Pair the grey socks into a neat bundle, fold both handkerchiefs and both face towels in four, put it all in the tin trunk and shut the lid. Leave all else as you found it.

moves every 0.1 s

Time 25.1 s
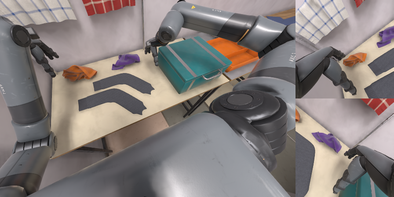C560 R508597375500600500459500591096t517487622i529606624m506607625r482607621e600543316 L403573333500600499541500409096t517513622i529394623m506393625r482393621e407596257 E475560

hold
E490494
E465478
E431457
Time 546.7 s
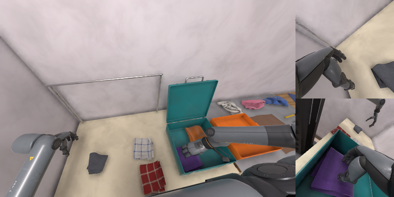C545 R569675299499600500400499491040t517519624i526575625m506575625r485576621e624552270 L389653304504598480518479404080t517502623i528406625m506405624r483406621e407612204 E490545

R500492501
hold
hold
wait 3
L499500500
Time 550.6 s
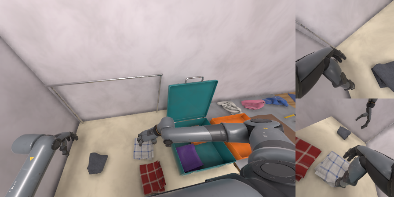C545 R501667314499600500400499496075t517501624i528592624m506593624r483593621e604585292 L389653304504598480518479404080t517502623i528406625m506405624r483406621e407612204 E490545

R482524499
R483524499
R484522500
R490518500
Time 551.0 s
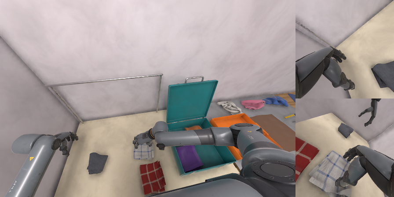C545 R493679314499600500400499496075t517501624i528592624m506593624r483593621e596594292 L389653304504598480518479404080t517502623i528406625m506405624r483406621e407612203 E490545

R496515500
R500513499
R501512499
R501509500
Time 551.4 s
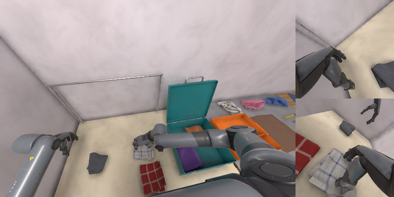C545 R493684313499600500400499496075t517501624i528592624m506593624r483593621e593597292 L389653304504598480518479404080t517502623i528406625m506405624r483406621e407612204 E490545

R500506501
R500504500
R500504500
hold
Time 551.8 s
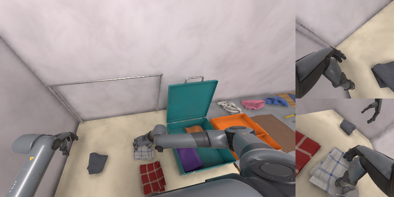C545 R493686313498600500400498496075t517501624i528592624m506593624r483593621e593598291 L389653304504598480518479404080t517502623i528406625m506405624r483406621e407612203 E490545

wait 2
Rt500502500i500497500m500497500r500498500
Rt500505500i500496500m500498500r501493500
Rt500512500i499493500m500497500
Rt500515500i499492500m500496500r501494500
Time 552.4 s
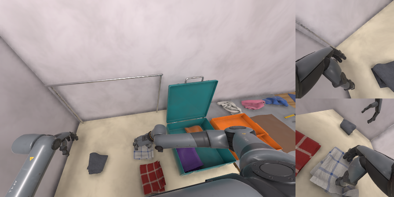C545 R493686314499600500400499496068t517505624i527588624m506590624r484587621e593598292 L389653304504598480518479404080t517502623i528406625m506405624r483406621e407612204 E490545

Rt501514500i499492500m500494500r500495500
Ri500494500m500494500r501494500
Ri500496500m500495500r500494500
Rt500500499i500499500r500498500
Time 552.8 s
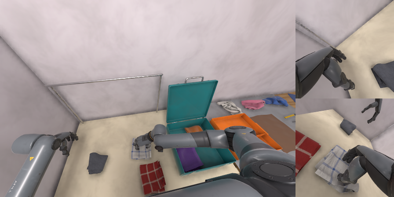C545 R493686314499600501400499496048t517518624i527580624m506584624r484580621e593598292 L389653304504598480518479404080t517502623i528406625m506405624r483406621e407612204 E490545

Rt500495500i500503500m500500501r500502500
Rt499492500i500504500m500501500r500505500
Rt499492500i500504500
Rt500493500m500501500
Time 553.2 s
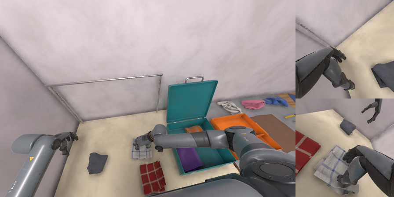C545 R493686314499600500400499496055t517512623i527583625m506583624r484584621e593598292 L389653304504598480518479404080t517502623i528406625m506405624r483406621e407612204 E490545

Rt500495500
hold
Rt500502500i500497500m500497500r500497500
Rt500506500m500498500r501494500
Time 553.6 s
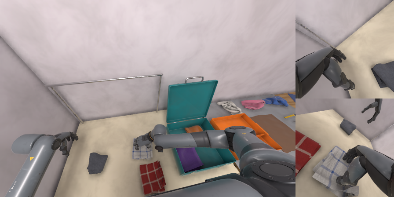C545 R493686314499600500400499496057t517509623i527582625m506583625r484583621e593598292 L389653304504598480518479404080t517502623i528406625m506405624r483406621e407612204 E490545

Rt501513500i500494500m500497500
Rt501517498i499492499m500496499r500495499
Rt501517498i499491499m500495499r500496499
Ri499493499m500494499r500495500
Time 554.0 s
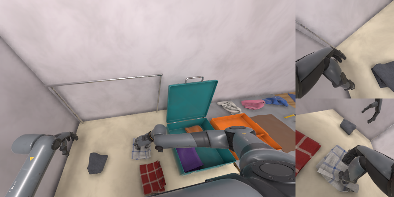C545 R493686314499600500400499496033t518527622i526573624m506578624r485576621e593598292 L389653304504598480518479404080t517502623i528406625m506405624r483406621e407612204 E490545

Rt500504500i500496500m500495500r501494500
Rt500499500
Rt500496501i500501501r500498500
Rt499493502i500503501m500501501r500502500
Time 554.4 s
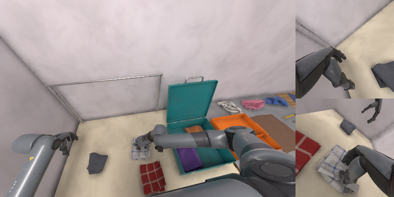C545 R493686314499600500400499496029t518527622i526571624m506574624r485571621e593598292 L389653304504598480518479404080t517502623i528406625m506405624r483406621e407612204 E490545

Rt499491502i500504501r500505500
R500501500t499492501i500504500
Rt500493500m500501500
Rt500494500i500501500
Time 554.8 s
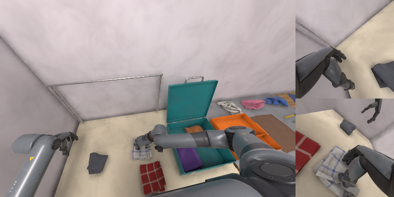C545 R493686314499600501400499496040t517519623i526576624m506575625r485576621e593598292 L389653304504598480518479404080t517502623i528406625m506405624r483406621e407612204 E490545

Rt500495500
Rt500501500i500498500m500497500r500497500
Rt500504500m500499500r501494500
Rt501511499i500495499m500497499
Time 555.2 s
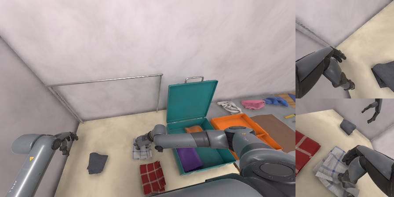C545 R493686314499600501400499496038t517519623i526574625m506574625r485572621e593598292 L389653304504598480518479404080t517502623i528406625m506405624r483406621e407612204 E490545

Rt501517497i499492499m500496499r500496500
Rt501517497i499492499m500495499
Rt501513497i499492499m500495499r500497500
Rt501506499m500495499r500496500
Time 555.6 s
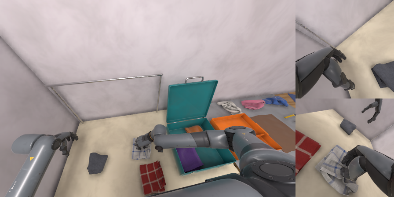C545 R493687313499600500400499496012t518538620i525564623m506568623r486568621e593598291 L389653304504598480518479404080t517502623i528406625m506405624r483406621e407612203 E490545

Rt500499501i500498500m500497500r500495500
Rt499496502i500501501r500495500
Rt499495502m500499501
Rt499496502r500497500
